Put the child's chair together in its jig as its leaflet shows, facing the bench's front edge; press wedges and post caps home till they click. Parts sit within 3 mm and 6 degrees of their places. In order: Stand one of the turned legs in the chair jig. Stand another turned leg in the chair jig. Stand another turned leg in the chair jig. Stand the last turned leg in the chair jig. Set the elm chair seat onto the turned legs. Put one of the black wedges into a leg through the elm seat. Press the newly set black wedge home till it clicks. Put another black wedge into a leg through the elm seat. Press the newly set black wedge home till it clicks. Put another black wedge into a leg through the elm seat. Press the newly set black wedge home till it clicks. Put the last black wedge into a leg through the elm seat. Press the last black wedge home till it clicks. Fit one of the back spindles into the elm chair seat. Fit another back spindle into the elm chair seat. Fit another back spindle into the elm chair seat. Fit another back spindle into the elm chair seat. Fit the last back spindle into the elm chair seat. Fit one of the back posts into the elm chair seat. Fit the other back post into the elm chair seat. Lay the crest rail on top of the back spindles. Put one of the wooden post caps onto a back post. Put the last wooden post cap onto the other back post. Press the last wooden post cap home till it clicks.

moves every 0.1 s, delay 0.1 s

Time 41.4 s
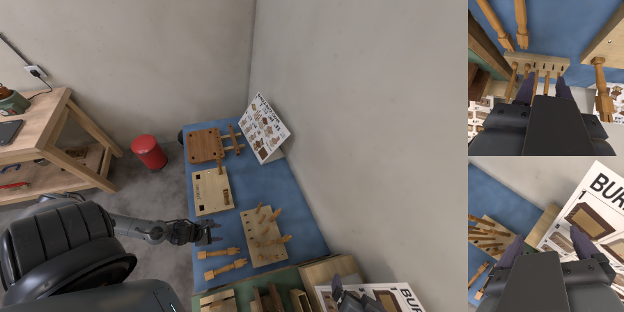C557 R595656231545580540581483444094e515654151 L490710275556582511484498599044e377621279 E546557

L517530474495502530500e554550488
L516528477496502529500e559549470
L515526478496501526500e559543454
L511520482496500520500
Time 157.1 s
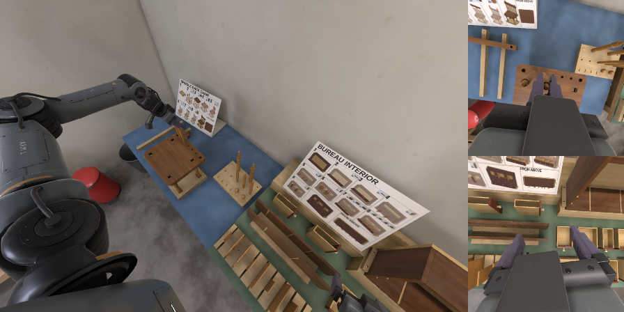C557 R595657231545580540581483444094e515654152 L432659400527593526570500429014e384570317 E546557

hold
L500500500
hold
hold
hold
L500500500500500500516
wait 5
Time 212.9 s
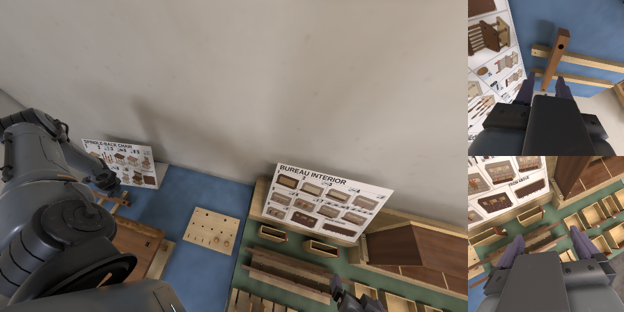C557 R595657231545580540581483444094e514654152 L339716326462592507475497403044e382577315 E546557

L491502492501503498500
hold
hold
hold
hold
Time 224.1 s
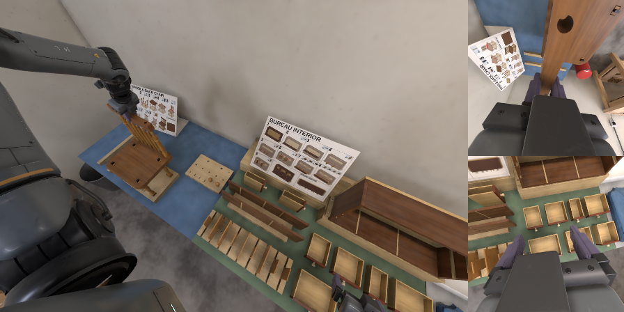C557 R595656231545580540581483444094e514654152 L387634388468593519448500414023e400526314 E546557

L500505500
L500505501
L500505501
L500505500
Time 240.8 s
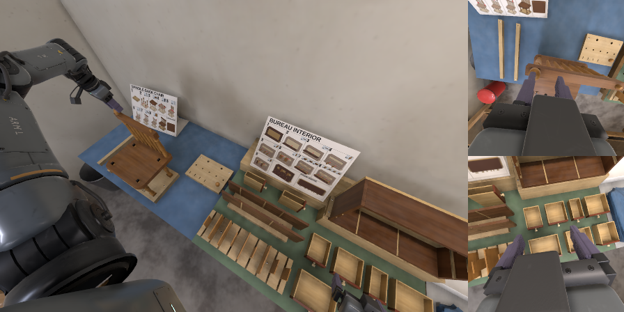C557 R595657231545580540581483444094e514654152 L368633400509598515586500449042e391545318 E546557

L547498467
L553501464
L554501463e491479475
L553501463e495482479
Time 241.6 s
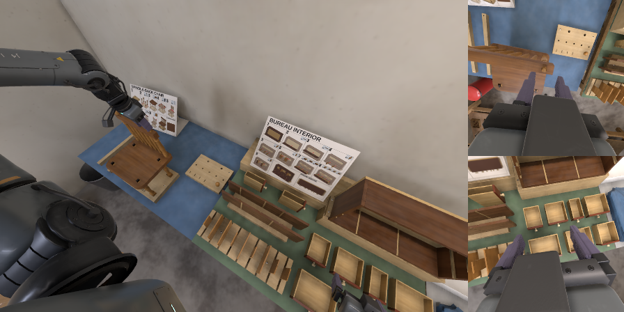C557 R595656231545580540581483444094e515654152 L412633370509598515586500449042e383526298 E546557

L551524472
L548534477
L544543482
L538550487
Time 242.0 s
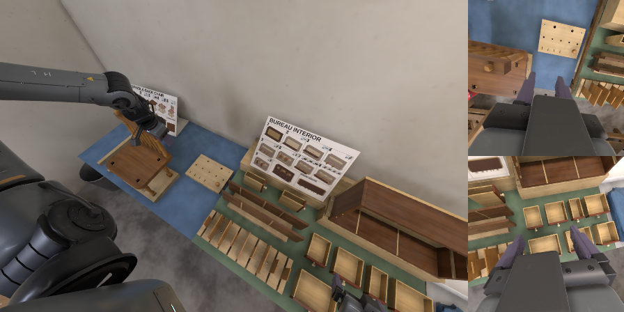C557 R595656231545580540581483444094e515654152 L434646359509598515586500449042e383533304 E546557

L533553491
L530555494
L530556495
L530556494
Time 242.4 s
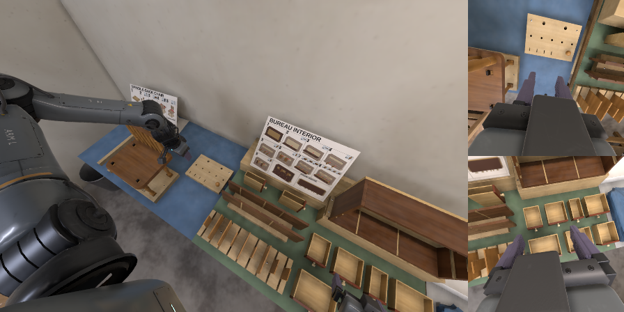C557 R595656231545580540581483444094e515654152 L448670355509599514586499449042e385556317 E546557

L530556494
L530556495
L529556495
L529556495
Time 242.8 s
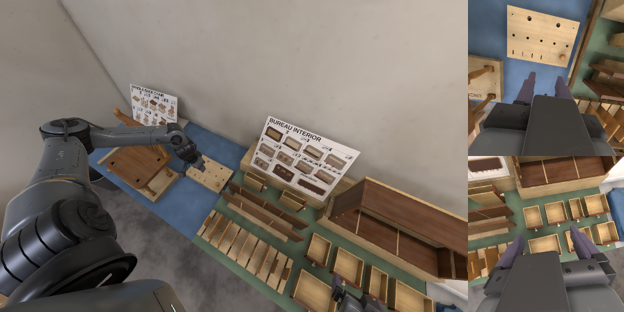C557 R595656231545580540581483444094e515654152 L462695353509599514586499449042e391590320 E546557

L530556495
L529554496
L527550496
L520538498
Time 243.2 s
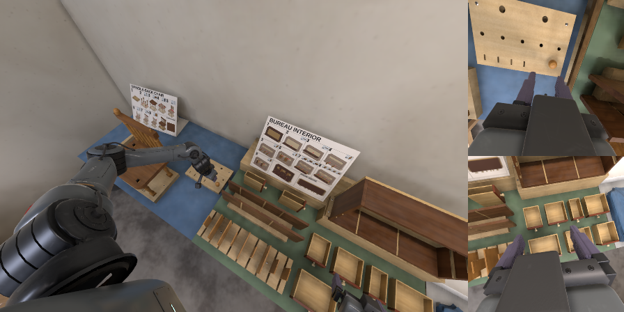C557 R595656231545580539581482444094e515654152 L474719350509599514586499449042e403614317 E546557

L513525499
L506512501
hold
hold
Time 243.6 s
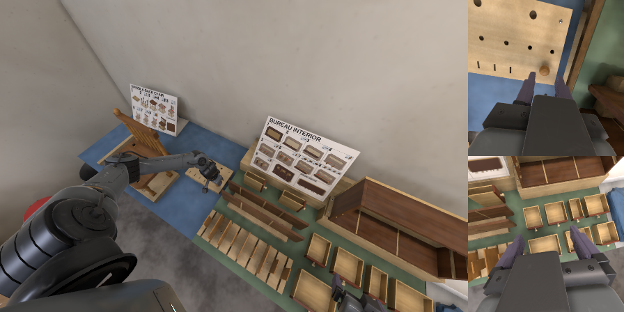C557 R595656231545580540581483444094e515654152 L480729349509599514586500449042e411623314 E546557

hold
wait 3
L500508501
L500517503
L501522503
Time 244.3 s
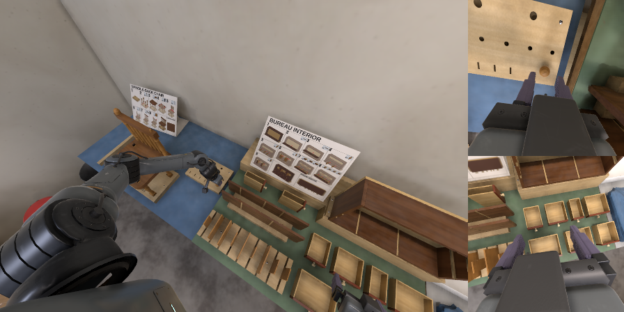C557 R595656231545580540581483444094e514654152 L479730350509598515586500449042e412624314 E546557

L500522503
L500519502
L500514502
L500507501
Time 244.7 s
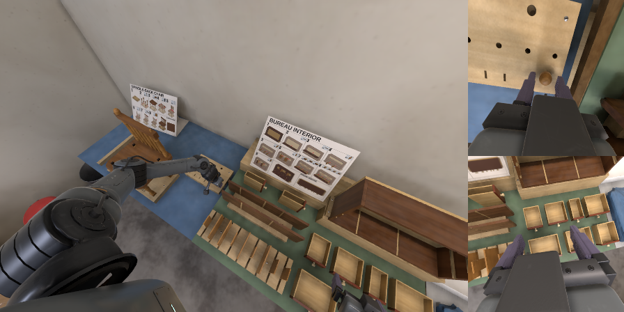C557 R595656231545580540581483444094e515654152 L480739351509599514586499449042e417628312 E546557

hold
L500500500
hold
L500500500500500500460
L500500500500500500460
L500500500500500500460
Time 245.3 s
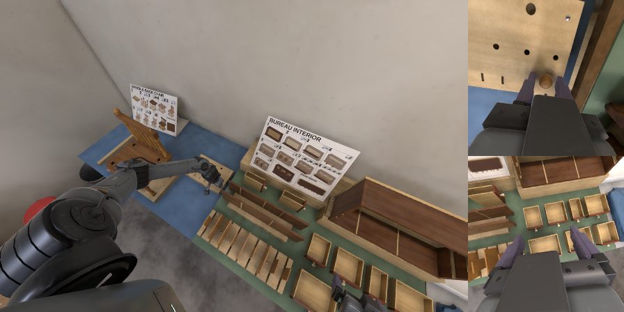C557 R595656231545580540581483444094e514654152 L480741351509598515586500449042e418629312 E546557

hold
L500500500500500500472
hold
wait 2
L500486500
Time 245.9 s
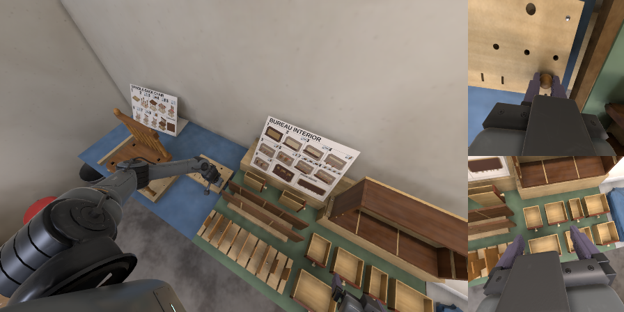C557 R595656231545580540581483444094e514654152 L480741351509598515586500449025e418629312 E546557

L498470500
L491454503
L484445505
L477441508
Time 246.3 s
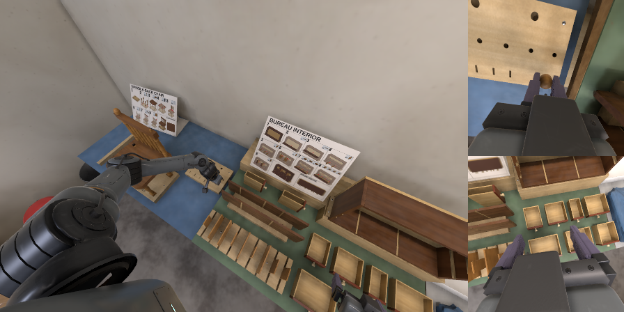C557 R595656231545580540581483444094e514654152 L478729351510598515586500449025e411623314 E546557

L473442509
L471442508
L471442508
L471442509
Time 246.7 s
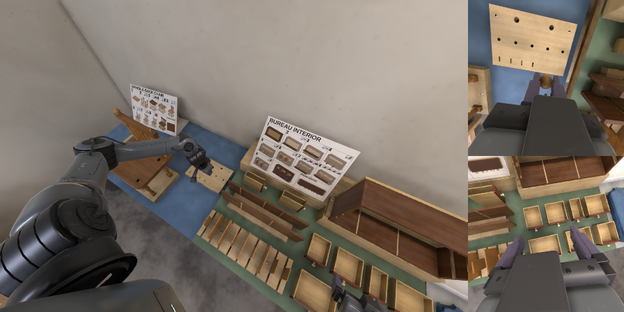C557 R595656231545580540581483444094e514654152 L467703355509598515586500449025e397605318 E546557

L471442509
L471442509
L471442509e490418497
L472441509
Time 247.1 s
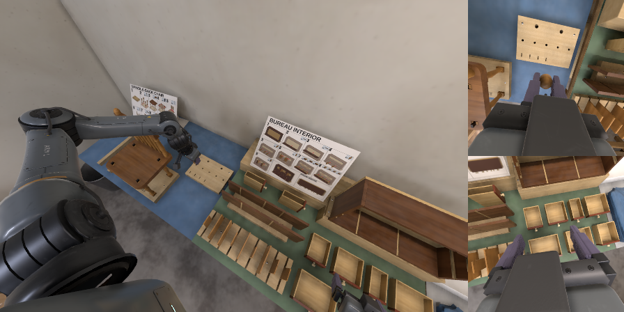C557 R595656231545580540581483444094e514654152 L454678358509598515586500449025e388577320 E546557

L471441509
L471442509
L469443510
L464449514
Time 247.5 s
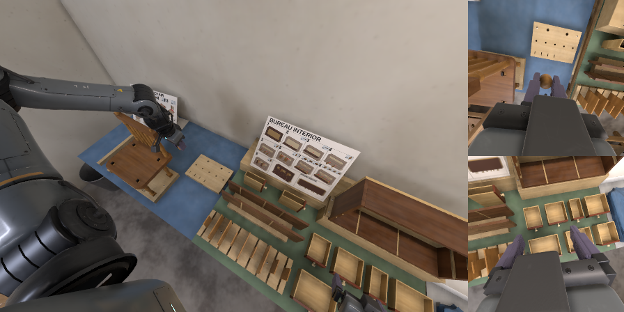C557 R595656231545580540581483444094e514654152 L442652362509598515586500449025e386544313 E546557

L459458519
L455476524
L455494526
L464503522
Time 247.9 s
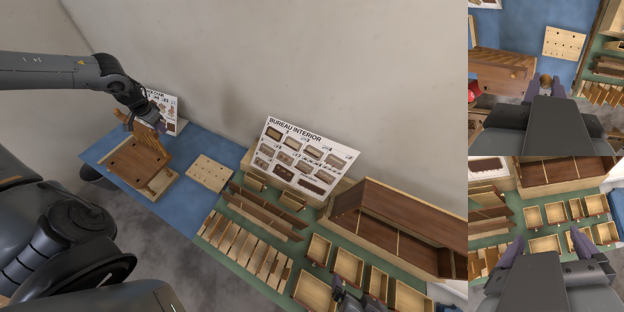C557 R595656231545580540581483444094e514654152 L424634370509598515586499449025e384530302 E546557

L475505515
L485505509
L491504506
L495502503
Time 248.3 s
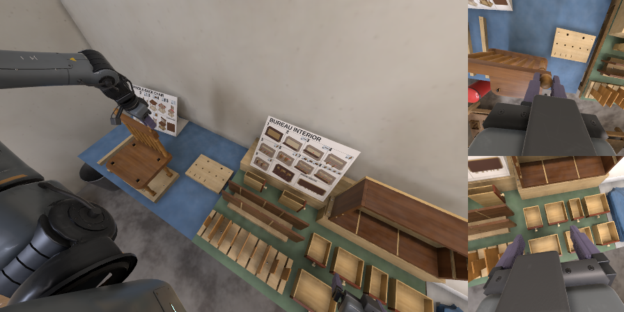C557 R595656231545580540581483444094e514654152 L412636377510598515586499449025e383532303 E546557

hold
L500500500
hold
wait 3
L497501495e500495497
